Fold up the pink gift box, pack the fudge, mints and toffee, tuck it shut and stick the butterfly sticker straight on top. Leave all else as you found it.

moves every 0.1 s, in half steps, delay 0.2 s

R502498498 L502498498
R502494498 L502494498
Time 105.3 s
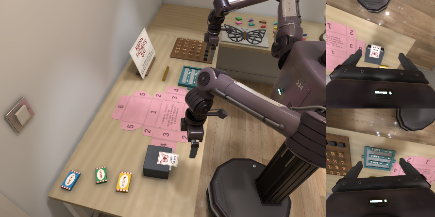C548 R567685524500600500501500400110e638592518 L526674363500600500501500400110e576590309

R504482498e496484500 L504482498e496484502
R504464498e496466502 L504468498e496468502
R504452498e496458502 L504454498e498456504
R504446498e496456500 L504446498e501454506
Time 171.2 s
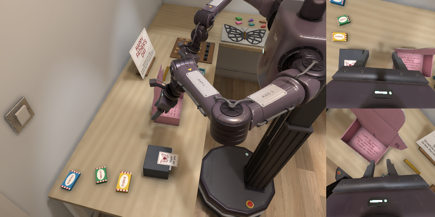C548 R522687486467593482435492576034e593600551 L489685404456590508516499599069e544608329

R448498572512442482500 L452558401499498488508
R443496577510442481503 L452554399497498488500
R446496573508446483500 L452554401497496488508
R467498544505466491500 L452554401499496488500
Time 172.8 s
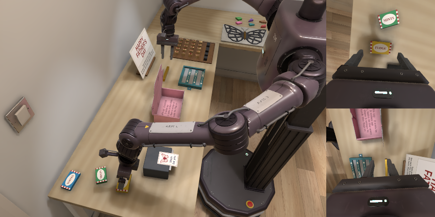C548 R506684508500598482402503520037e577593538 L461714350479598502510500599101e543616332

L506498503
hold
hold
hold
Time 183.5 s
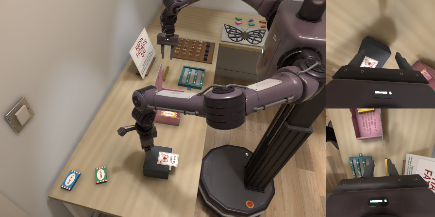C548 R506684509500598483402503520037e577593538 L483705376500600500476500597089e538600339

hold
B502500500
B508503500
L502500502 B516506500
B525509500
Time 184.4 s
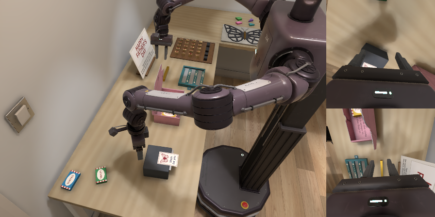C548 R493684507500598483402503520037e561593535 L470706374500600500476500597089e523601337

B541514500
B539514501
B535513501
B529510500
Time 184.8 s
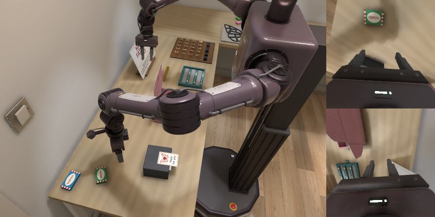C548 R474684504500598483402503520037e542593533 L451705372500600500476500597089e504600334

B522508500
B515505500
hold
hold
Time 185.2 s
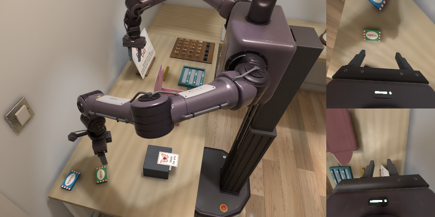C548 R461684502500598483402504520037e531593532 L438706369500600500476500597089e493600331

hold
hold
hold
hold
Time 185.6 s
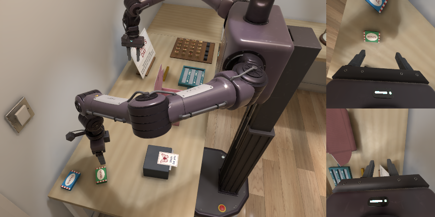C548 R461683502500598483402503520037e531593532 L438705370500600500476500597089e493600332

hold
hold
hold
R504498500 L494520468
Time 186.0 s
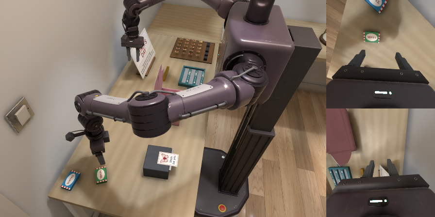C548 R460684502500598483402504520037e531593531 L437706369500600500476500597089e493600332

L483542440
L485542443e500536500
L492526463e498530498
L498510480
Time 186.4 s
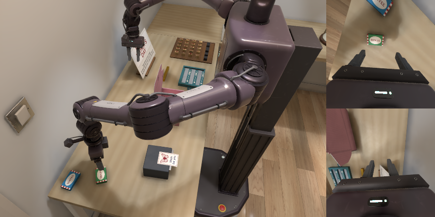C548 R461684502500598483402503520037e531593531 L435711361500600500476500597089e493605331

hold
hold
hold
L502532502500500500497
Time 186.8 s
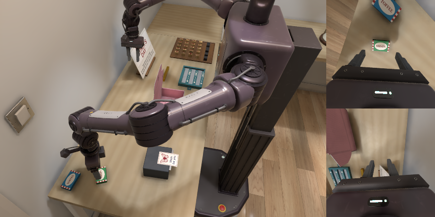C548 R461684502500598483402503520037e531593531 L434714358500600500476500597089e494606330

L500564500
L502568500
L502556502
L502544500
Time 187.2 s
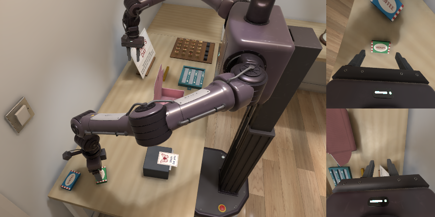C548 R460684502500598483402503520037e531593531 L434723358501600500476500597089e492613334

L502532500
L504518500
L502504500500500502497
L502498500
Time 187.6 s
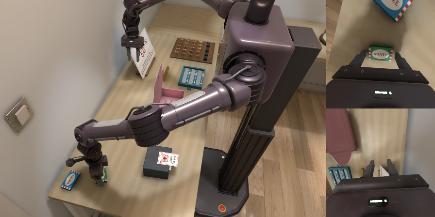C548 R461684502500598483402503520037e531593531 L434732358500600500476500597086e491618337

L504498500500500500497
hold
L502498502498500500497
hold
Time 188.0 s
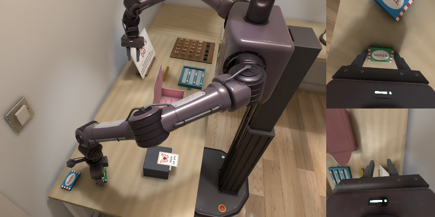C548 R460684502500598483402503520037e531593531 L434733358500600501476499597080e491618337

L502496500500500500497
hold
L504498500500500500497
hold
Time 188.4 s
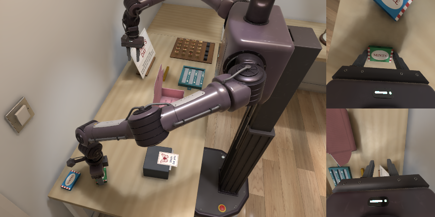C548 R460684502500598483402503520037e531593531 L434733358500600500476500597074e491618337

L504498500500500500497
hold
L502498500500500500497
hold
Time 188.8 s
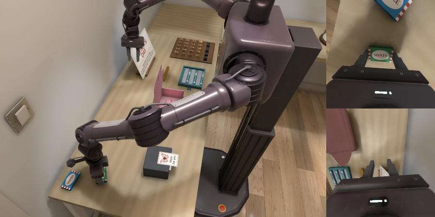C548 R460684502500598483402503520037e531593531 L434733358500600500476500597069e491618337

hold
L504498500
hold
hold
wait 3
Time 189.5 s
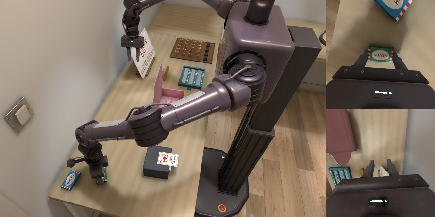C548 R460684502500598483402503520037e531593531 L434733358500600500476500597068e491618337

L504498498
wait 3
L509450505500498500500
L518406514500496500500
L536404530500490502500
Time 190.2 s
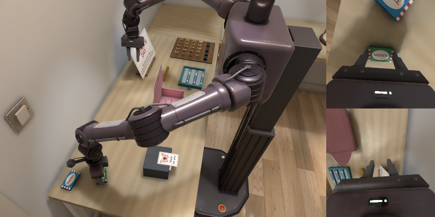C548 R460684502500598483402503520037e531593531 L434732358500600500476500597068e492615335

L558430546500484500500
L574454564500478500500e508476483
L588470578500474500500
L594478584500472498500
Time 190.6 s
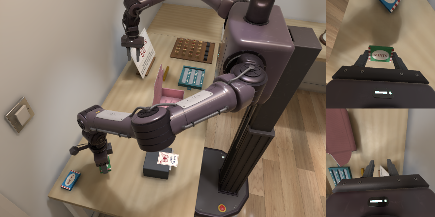C548 R461684502500598483402503520037e531593531 L446713368499600500464500593068e496606326

L596480583500470498500
L596478581500470500500
L596478581502472500500
L596480583502472498500e477506541
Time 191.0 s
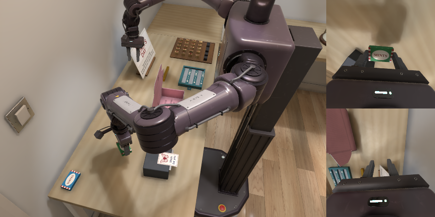C548 R460684502500598483402504520037e531593531 L464709384499600499447500585068e496607326

L596480581500472498500e470500556
L594478584500472500500
L594478584500470500500e467492578
Re493502495 L596480583500470498500e467472598
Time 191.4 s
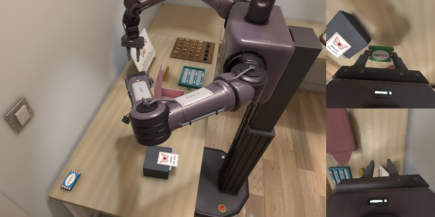C548 R461684502500598483402503520037e531593531 L485704403500600500430500572068e490607337

Re493506495 L592482582500472500500e472476608
L580490585500472500500e483480617
Re493502495 L565498591502470500500e494490618
L550508597500472500500e501512615
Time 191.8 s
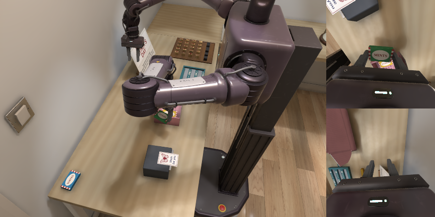C548 R461684502500598483402503520037e531594531 L505700421499600500416500555068e484602361

L534518603500474500500e509528610
L518532607502474498500e520538602
L505536608502474500500
L497536599502478500500
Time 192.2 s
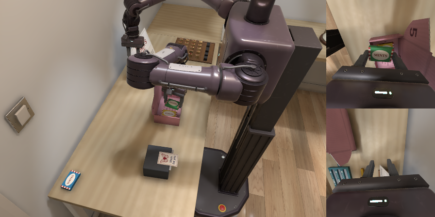C548 R461684503500598483402503520037e531593531 L514704444500600499407500536068e487607386

L496532583502482500500
L497522559502486502500
L498514534500492502500
L498506516
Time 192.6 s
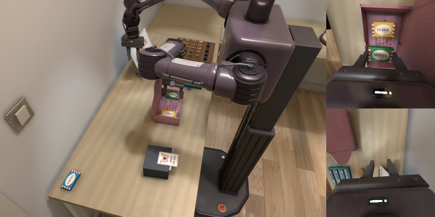C548 R461684503500598482402503520037e531593531 L514712466500600500402500519068e493614402

hold
L500498496502500500500
hold
L502498498
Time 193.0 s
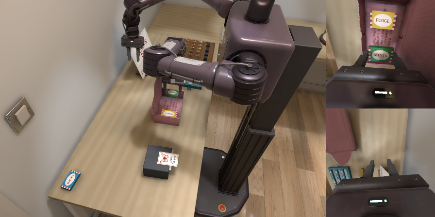C548 R461684502500598483402503520037e531593531 L514713469500600500402500518068e495615404

L504504498
L504534498
L504562500
L506568499
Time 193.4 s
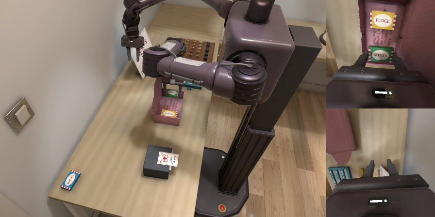C548 R461684503500598483402503520037e531593531 L514714469500600500402500518068e495617404

L506562499e514548502
L504548498e514552496
L502532496500500500511e511544493
L502514496e508526499
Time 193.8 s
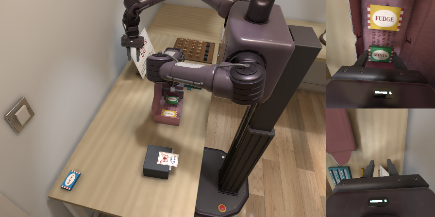C548 R461684503500598483402503520037e531593531 L514729469500600500402500518068e498627405

hold
hold
L502490498
L501448494
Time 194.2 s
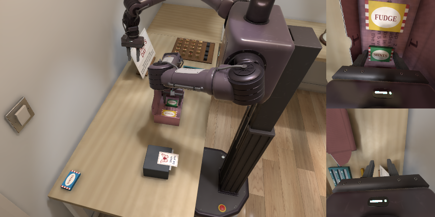C548 R461684502500598483402503520037e531593531 L514732469500600500402500518079e499630404

L500406486500504502500
L501404458498512504500e466442470
L504422429496520504503e463422462
L505442401495528507500e464406452
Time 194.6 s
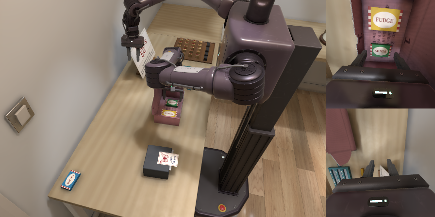C548 R461684503500598482402503520037e531593531 L514718467499600500402499521079e494622400

L502456381495534509504e469420437
L500462377495536509500e476428430
L496466378493536507505e484426431
L483472385493536507500e489440425
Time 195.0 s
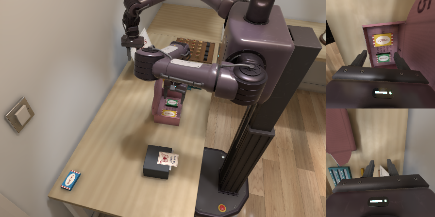C548 R461684502500598482402503520037e531593531 L514705441492600498411493545083e487604386

L467480393493536509500e492458414
L447488404493534509500e497466408
L429498412495534507503e505472401
L414506421495534507500
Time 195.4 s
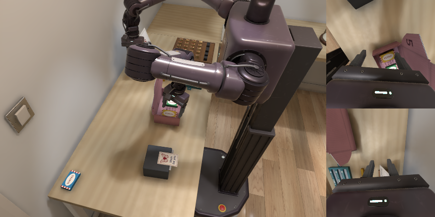C548 R461684503500598483402503520037e531593531 L509701420485599496425491566084e485593368

L403510427495534509500e516500397
L397512429495534509500e523534383
L397512429495534509503e531548384
L397514427495534509500e538544397
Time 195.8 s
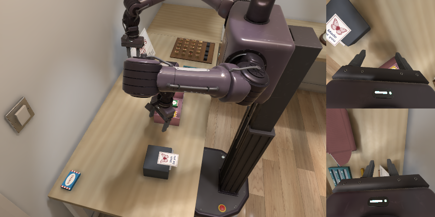C548 R461684503500598483402503520037e531593531 L488703404479598497445490583087e489593343

L395514430495534511500e539536417
L395514432495534511500e535526438
L398512433495534509503e532526450
L398512433495534509500e524520465
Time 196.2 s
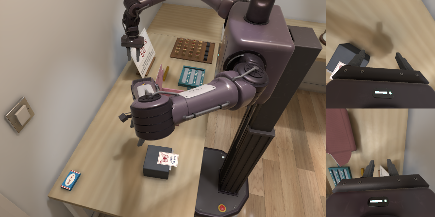C548 R460684502500598483402503520037e531593531 L465706388472596500468491594090e498601324

L395512432495534509500e514514480
L396512434495534511500
Re493504495 L398512435495534511503e502520498
Re493502495 L398512433495534509500e493522509
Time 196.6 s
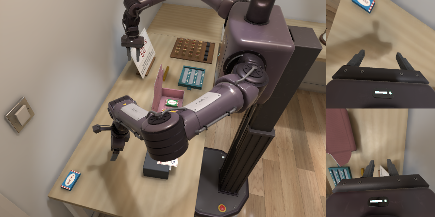C548 R460684502500598483402503520037e531594531 L441709373467594504493493600093e502604318

L400512435495534509500
L411510444497530508500
L426508454497526506500
L448504468497520506500
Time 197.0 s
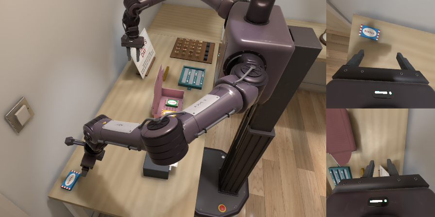C548 R460684502500598483402503520037e531594531 L416713356463592510521498598096e500608321

L468500482498512504500
L487498491
L498498500
L502498502498500502500
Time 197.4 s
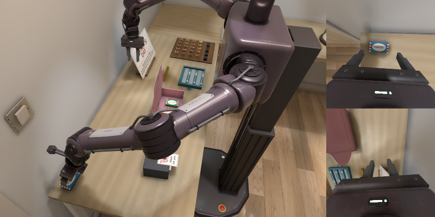C548 R460684502500598483402503520037e531593532 L407714351462591513531499595096e497610325

hold
L504498500500500500500
hold
hold
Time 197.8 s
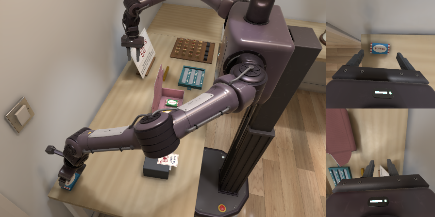C548 R460684502500598483402503520037e531593532 L407714351461591513531500595096e497610325

L492530503500498500497
L480560504
L481564506
L489552505
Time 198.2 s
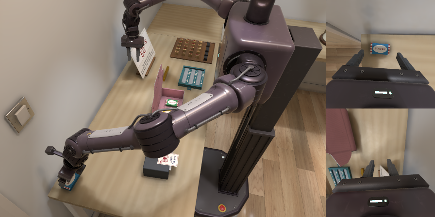C548 R461684502500598483402503520037e531594531 L406719351461591513531500595096e495615330

L498542502500498502497
L502532500
L504516500500500500497
hold
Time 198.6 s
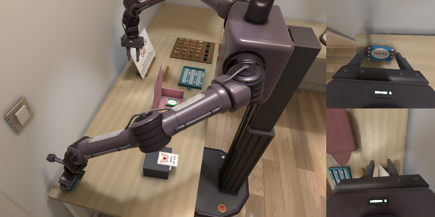C548 R460684502500598483402503520037e531593532 L403731352461591513530500595090e493623336

L502498500498500500497
hold
L504496500500500500497
hold
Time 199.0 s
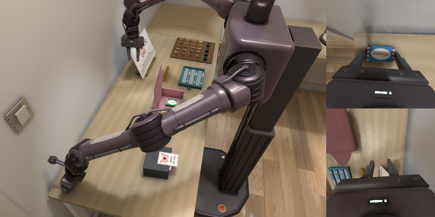C548 R460684502500598483402503520037e531593532 L403732352461591512530500595084e493624337

L504496500500500502497
hold
L504498500500500500497
hold
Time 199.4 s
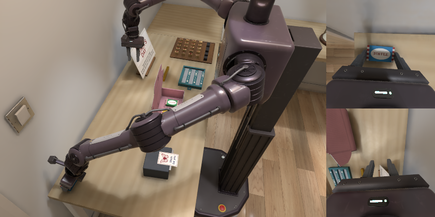C548 R461684502500598483402503520037e531593532 L403732352461591513530500595079e493624337

hold
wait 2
L504458502
L507420505
L516416514
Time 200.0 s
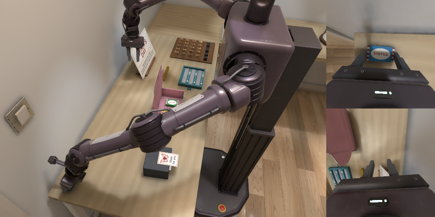C548 R460684502500598483402504520037e531594532 L403729352461591512530500595078e493621335

L529438527
L537462538e504468485
L539482542
L532492535
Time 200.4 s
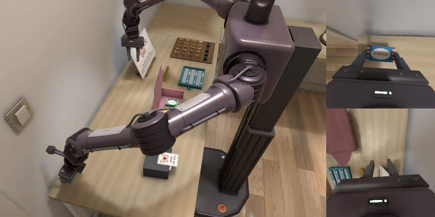C548 R461684502500598483402503520037e531594532 L408715357461591512530500595078e496610327

L523496524
L511496511
hold
hold
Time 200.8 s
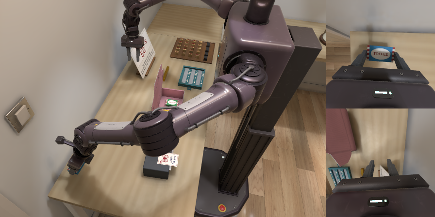C548 R460684502500598483402503520037e531594531 L413715362461591512530500595078e497609325

hold
B497496500
B490486500
B481475500
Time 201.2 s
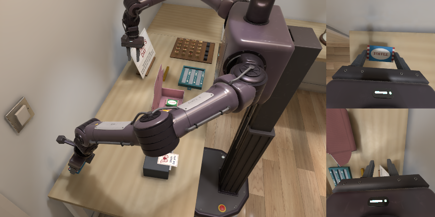C548 R461684502500599483402504520037e531594532 L413715363461591513530500595078e497609325

B475467500
B475467500
B482475500
B492489500
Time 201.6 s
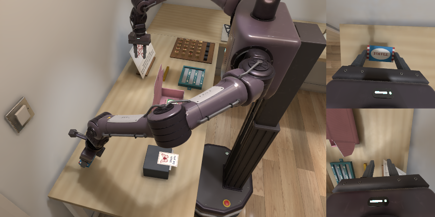C548 R474684514500598482402503520037e544593543 L426714374461591512530500595078e509609336

hold
hold
hold
hold
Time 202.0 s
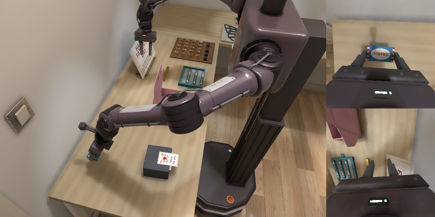C548 R474684515500599483402504520037e545594544 L427715375461591512530500595078e511609339

hold
hold
hold
hold
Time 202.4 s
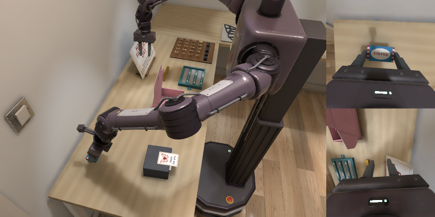C548 R476684516500598483402503520037e546593545 L428714376461591512530500595078e512609338

hold
L545490521500480500500
L592478546500460500500
L607474556500454502500
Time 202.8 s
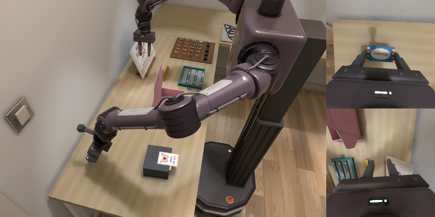C548 R475684515500599483402504520037e546594545 L431714377461591510524500597078e513608337

L607478554500454500500
L605480552500454498500e486498518
L603482553500454498500e476500535
L603480554498452500500e464508551
